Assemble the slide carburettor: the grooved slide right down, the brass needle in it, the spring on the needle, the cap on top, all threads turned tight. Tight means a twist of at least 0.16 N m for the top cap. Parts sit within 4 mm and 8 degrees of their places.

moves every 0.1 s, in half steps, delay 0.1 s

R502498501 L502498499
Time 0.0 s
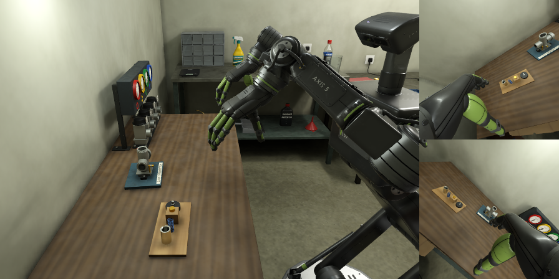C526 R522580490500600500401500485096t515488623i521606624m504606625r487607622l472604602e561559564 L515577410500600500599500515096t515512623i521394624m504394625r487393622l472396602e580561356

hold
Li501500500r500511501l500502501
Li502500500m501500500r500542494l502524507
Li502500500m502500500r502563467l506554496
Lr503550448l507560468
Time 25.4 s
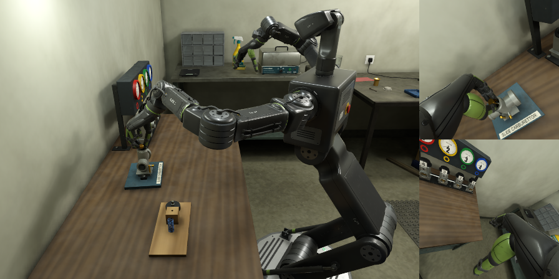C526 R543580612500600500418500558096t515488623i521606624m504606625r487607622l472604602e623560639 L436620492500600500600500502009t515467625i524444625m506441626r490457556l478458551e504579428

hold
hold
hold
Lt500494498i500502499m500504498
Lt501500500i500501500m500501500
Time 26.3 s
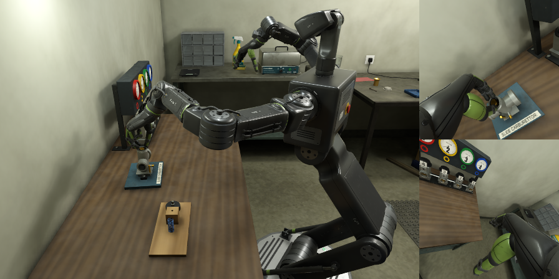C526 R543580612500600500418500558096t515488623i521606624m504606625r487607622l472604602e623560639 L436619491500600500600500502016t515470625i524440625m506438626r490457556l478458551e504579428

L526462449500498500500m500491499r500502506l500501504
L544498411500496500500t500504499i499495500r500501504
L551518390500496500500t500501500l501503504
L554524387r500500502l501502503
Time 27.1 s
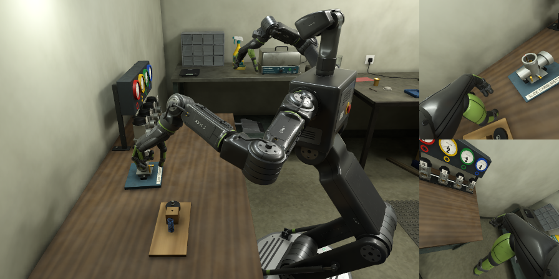C526 R543580612500600500418500558096t515488623i521606624m504606625r487607622l472604602e623559639 L453620452500600501600500506038t515480624i524427625m506427625r490460564l479461559e531590405

L554528387498496499500r500500502e601540472
L552528392e596534481
L546532405500498500500e583528490
L539536420501496498500e568524496
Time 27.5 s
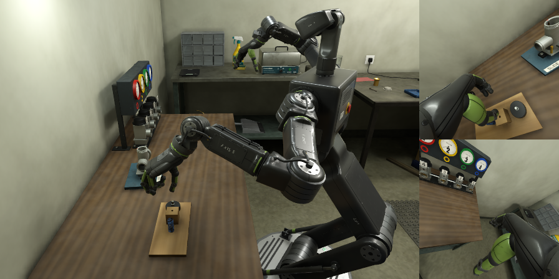C526 R543580612500600500418500558096t515488623i521606624m504606625r487607622l472604602e623559639 L464627428500600500600500509038t515480624i524427625m506427625r490460566l479461560e553599398

L528530442
L519522460
L510512480
hold
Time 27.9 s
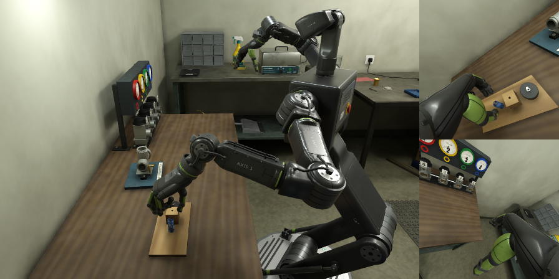C526 R543580612500600500418500558096t515488623i521606624m504606625r487607622l472604602e623559639 L470634416500600501599500510038t515480624i524427625m506427625r490460566l479461560e565603398

hold
hold
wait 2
L499498504
hold
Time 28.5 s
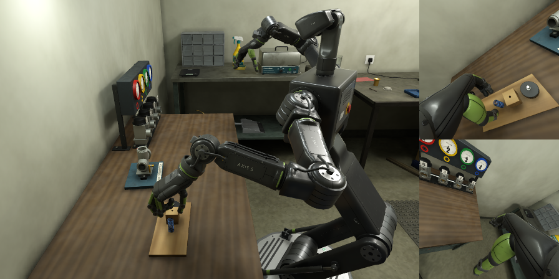C526 R543580612500600500418500558096t515488623i521606624m504606625r487607622l472604602e623559639 L470634416500600501599499510038t515480624i524427625m506427625r490460566l479461560e565603398

hold
hold
L499510502t500496500i500504500m500505500
L499524502
L500526500t500496500i500504500m500505500
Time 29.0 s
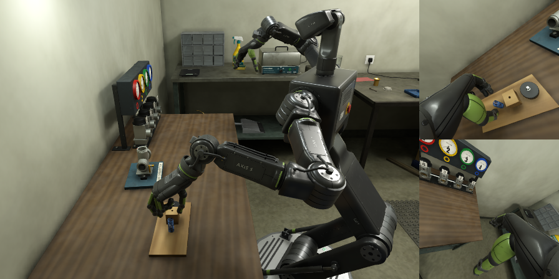C526 R543580612500600500418500558096t515488623i521606624m504606625r487607622l472604602e623559639 L469636416501600501599499510033t515478624i524429625m506429625r490460566l479461560e565603398

L502522501t500496500i500504500m500505500
L501516502i500504500m500505500
L501510502t500497500i500505500m500505500
Lt500496500i500505500m500505500
